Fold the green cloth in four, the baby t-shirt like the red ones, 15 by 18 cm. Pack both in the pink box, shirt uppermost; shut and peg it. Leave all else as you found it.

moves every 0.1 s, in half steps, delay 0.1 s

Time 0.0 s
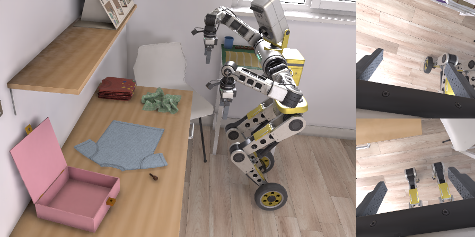C533 R555705721500600500498500600110e578662789 L571728617500600500497500600110e638692599

hold
B500500503
B500500511
B500500522
B500500534
L502500500 B500500544
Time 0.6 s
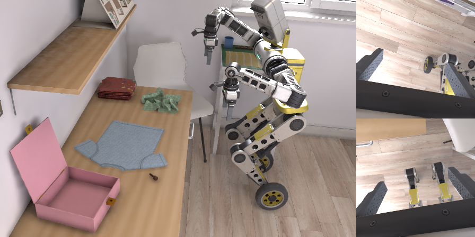C533 R556705716500600500493500600110e576662786 L576728614500600500493500600110e643692598

R501500498 B500500553
L501500498 B500500561
B500500568
L502500500 B500500573
B500500577
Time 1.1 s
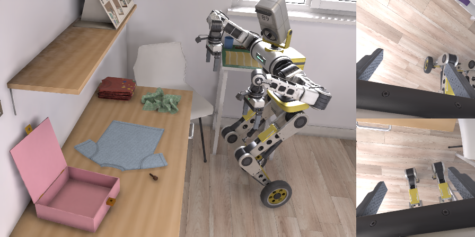C533 R561705694500600500471500596110e566662768 L604728599500600500471500596110e670692598

R500500498 B500500579
B500500579
R500500500 B500500578
B500500576
B500500571
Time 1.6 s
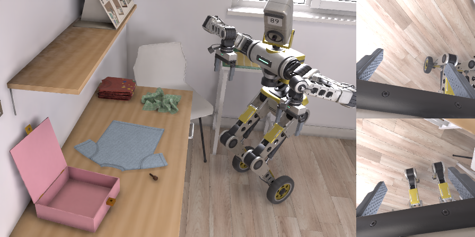C533 R575705668500600500445500583110e558662740 L644728589500600500444500583110e707693608

B500500565
B500500558
B500500550
B500500540
R498500500 L498500500 B500500529
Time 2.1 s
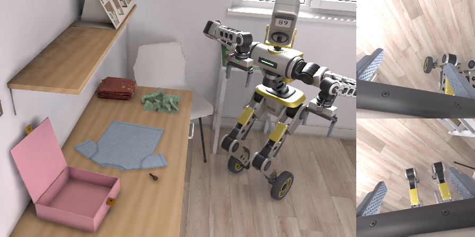C533 R590705652500600500428500569110e558662717 L675728590500600500428500569110e734693623

B500500518
L498500499 B501500508
R499500502 L498500499 B507500501
B518500499
B531500500
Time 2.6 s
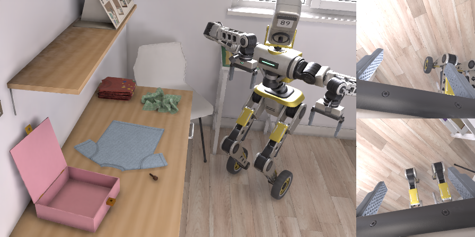C533 R592705648500600500425500566110e558662710 L680727590500600500425500566110e739692627

B543500501
B552500501
B559500500
B563500500
B564500500
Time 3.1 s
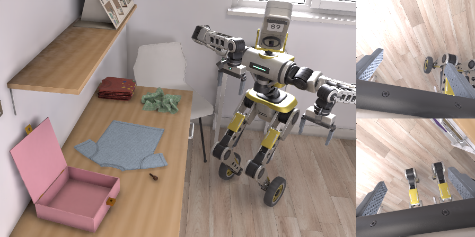C533 R575705628500600500425500566110e543662693 L663728570500600500424500566110e724692610

B562500501
B557500501
B550500500
B541500500
B530500500
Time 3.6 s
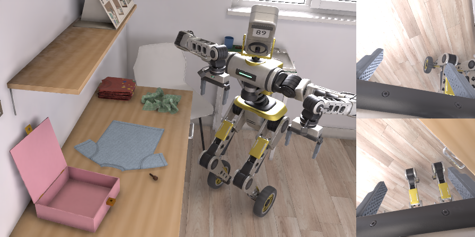C533 R555705605500600500424500566110e522662668 L643728547500600500424500565110e703692585

B517500500
B506500499
B500500493
B499500483
B500500472
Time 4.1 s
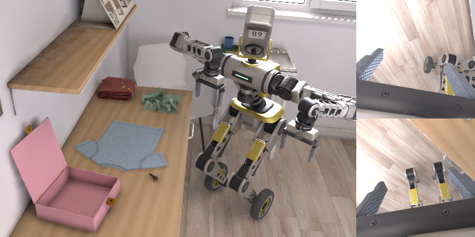C533 R550705601500600500425500567110e516662663 L637728542500600500425500566110e696692578

L498500500 B500500462
R498500500 L498500500 B500500452
L498500500 B500500444
B501500437
L498500500 B501500432
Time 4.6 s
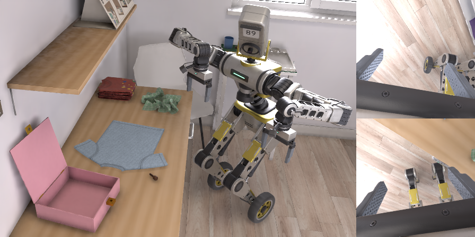C533 R537705613500600500438500578110e515662678 L613728540500600500438500578110e680692567

B500500427
B500500423
R500500502 B500500420
B500500419
B500500420
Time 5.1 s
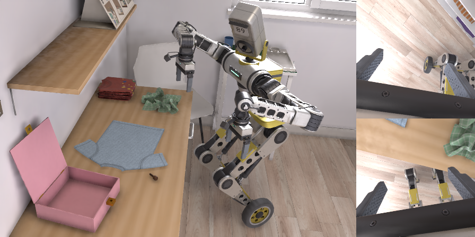C533 R522705637500600500462500593110e518662705 L573728545500600500462500593110e646692553

B500500422
B500500425
B500500429
B500500435
B500500442
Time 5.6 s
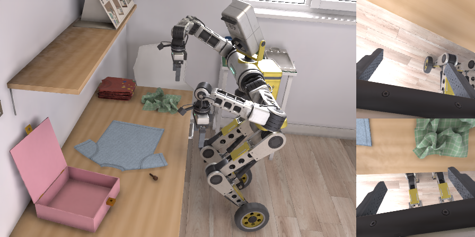C533 R513705664500600500490500599110e529662731 L537728562500600500489500599110e609692548

B500500451
B500500459
R500500498 B500500469
L501500498 B500500479
B500500489
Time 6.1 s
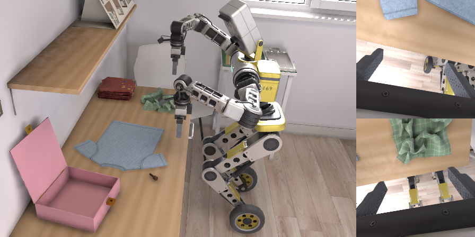C533 R512705680500600500505500600110e539662745 L520728575500600500505500600110e586692551

R500500498 L501500498
hold
hold
hold
R500502502500500500460 L500500502500500500460
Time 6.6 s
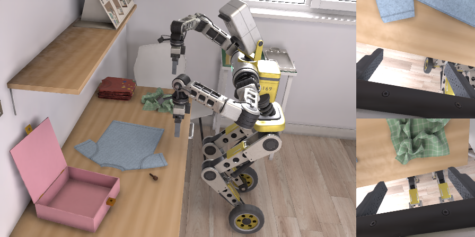C533 R512705681500600500506500600110e541662746 L519728576500600500506500600110e584692552

R502508510500500500460 L498500515500504500460
R505514519500500500460 L496500534500508500460
R508526531500498500460 L494502557500514500460e479486505
R510536541500498500460 L492506574500520500472
R510542547500498500489 L491510585500522500500
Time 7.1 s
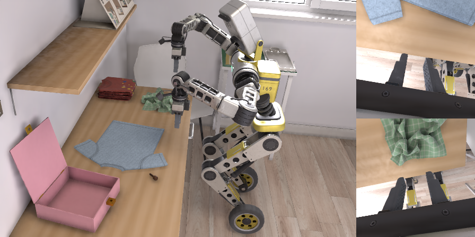C533 R514709686500600500506500600028e541663751 L518728585500600500514500599024e581690552

R510542547 L492508589500524500500
R511542543 L492512591502524500500
R510544541 L492516589502524500500
R510546539500498500500 L492518589500524500500e449460534
R509546535 L493518588500524502500e446460540
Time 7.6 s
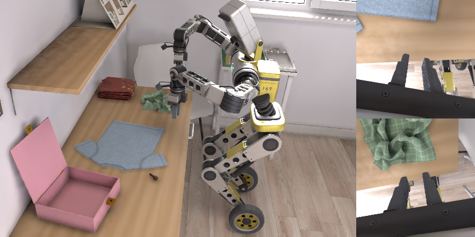C533 R516721698500600500505500600026e542669764 L516731609500600500536500593024e569680558

R510546531 L493518586502522501500e447466542
R509546527 L493518584502524500500
R508546523500498498500 L493522584500524500500
R505546521 L493526586502524500500
R505546521e504518516 L494530584502524500500
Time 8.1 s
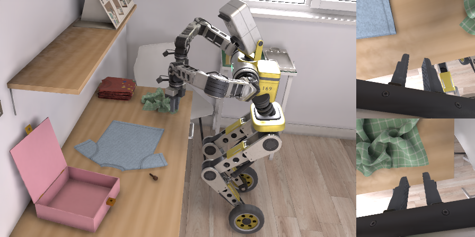C533 R519734705500600500503500600026e544676772 L514737632500600499555501583024e554672571

R507546519e506514517 L494534582502524501500
R506548517 L496538582500526502500e449494567
R504548516 L495540580500526500500
R503546514 L494540576500522500500
R504542509 L496538567502520500500
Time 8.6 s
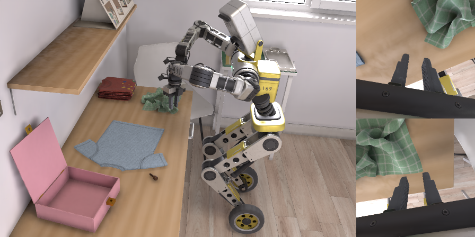C533 R520746710500600500503500600026e545681777 L513747654500600499573500568024e539671588

R503530505 L499528552502516501500
R500520502 L498520533500510502500
R500510500 L498510517
L500502506500502500500
hold
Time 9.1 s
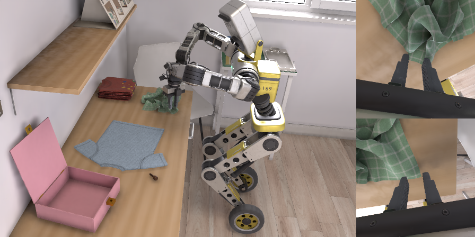C533 R520753711500600500503500600026e545685778 L512753665500600500580500560024e532674599

hold
R500504500 L500506498
R500510500 L500510498
R498518500 L500518498502500500500
R498522500500500502500 L500522500
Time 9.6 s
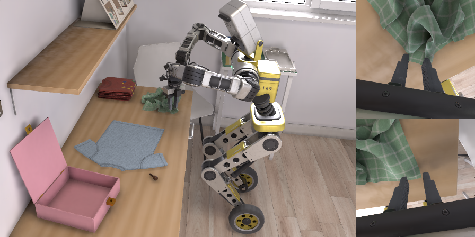C533 R520754711500600500503500600026e544685778 L512754664500600500580500560024e531675599

R498524500 L500524500e497504505
R500522500 L502524500
R500518500 L500518498
R498512500 L500514498
R498506500
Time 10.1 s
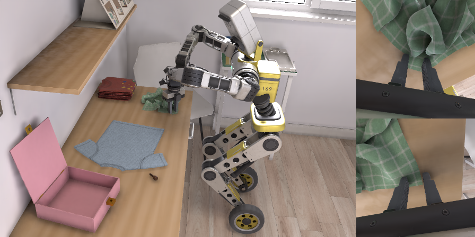C533 R520760711500600500503500600026e544688777 L512760664500600501580499560025e530677600

L500504500
R500502500502502500500
hold
hold
hold
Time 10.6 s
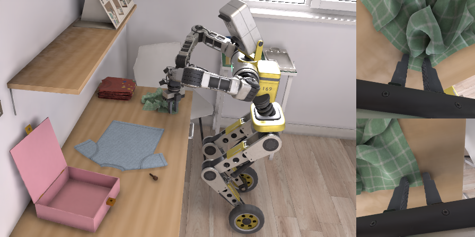C533 R520760711500600500504500600026e543688777 L512760664500600501580500560024e530677600

hold
R500504500
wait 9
R500504500500500500497 L500504500500500500497
hold
hold
R499504502500500500497 L500504498500500500497
hold
R500506502502500500497 L500504498498500500497
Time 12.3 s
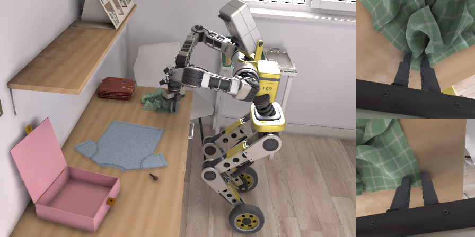C533 R520760711499600500504500600020e543688777 L512760664500600501580499560019e530677600

hold
R500504500500500500497 L500504498498500500497
hold
R500506502500500500497 L500504498500500500497
hold
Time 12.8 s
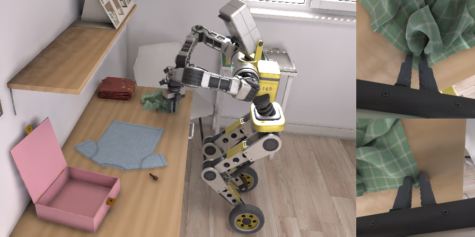C533 R520760711499600500504500600012e543688777 L512760664500600501580500560010e530677600

R500506502501500498497 L498506499500500500497
hold
R500506502502500500497 L500506498498500500497
L500504498
hold
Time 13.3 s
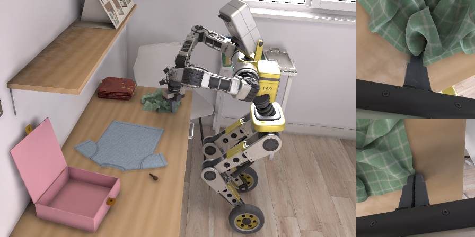C533 R520760711499600500504500600002e543688777 L512760664500600501580500560000e530677600

L500506498
R500504500
hold
R500506502 L500508498
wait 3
L500506498
hold
L500508498
hold
hold
R502496500500500498500 L500500498500496498500
R502488501 L500490498500494498500
R500474502 L500476498498488500500
R500464502 L502466500498480500500
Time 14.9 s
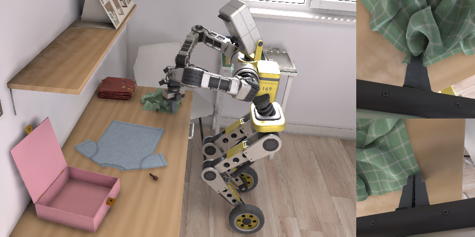C533 R520759711500600500504500600002e544688777 L512759664501600500579499562000e531677600

R500460502 L504462499500474500500
R500460502 L501460498500472500500
R499460504 L503460497500472500500
R499462504 L503462497500472500500e514472497
R499462504 L504462499500472500500
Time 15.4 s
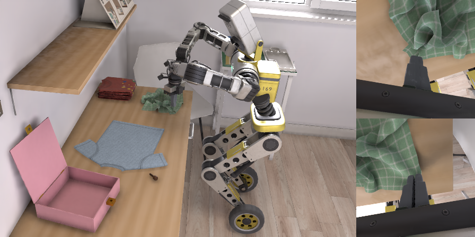C533 R520748712500600500504500600002e545683778 L513749664500600500563500578000e533671598

R501462504500502498500 L504462499500472498500
R500462502 L505462497500472498500
R500462502500502500500 L505462497500474500500
R501462504e509478502 L507462496500474500500
R500462506500502500500 L505462497500472500500
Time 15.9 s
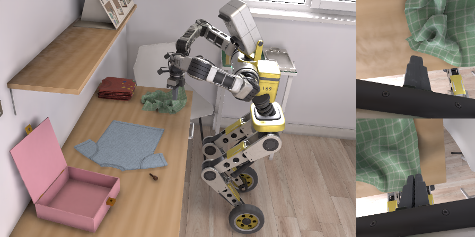C533 R520738712500600500505500600002e547679779 L514738663501600500541500591000e537665597

R499466504 L505464497500474500500
R499470502500502500500 L505468497500476500500
R500476502 L504476499500482500500
R500484502500502500500 L504486499500488500500
R500494502 L502494500
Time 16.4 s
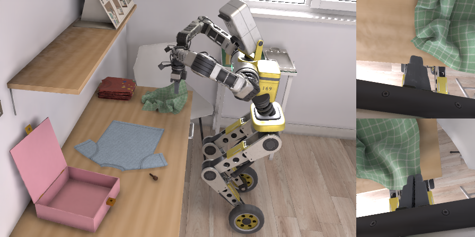C533 R520729713500600500506500600002e549675780 L516729662500600500519500598000e540661596

hold
R500500500
hold
hold
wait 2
L500510502500498500537
